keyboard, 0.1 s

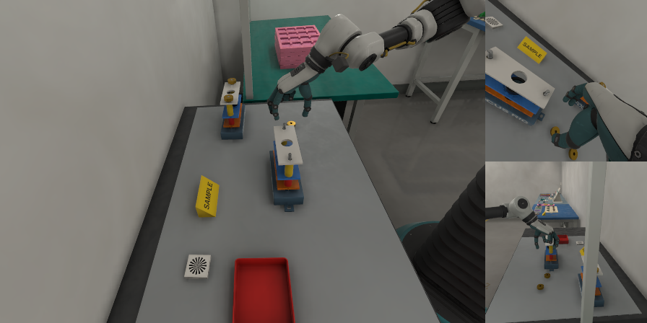R 108 395 627, 0 100 0, -100 0 2, 65, tips 15 7 125, 24 87 126, 6 87 125, -10 41 66, -21 39 59. Base. Camera 538, -5 67 74, 100 7 0

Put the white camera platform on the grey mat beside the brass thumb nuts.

> a4 r6 s21
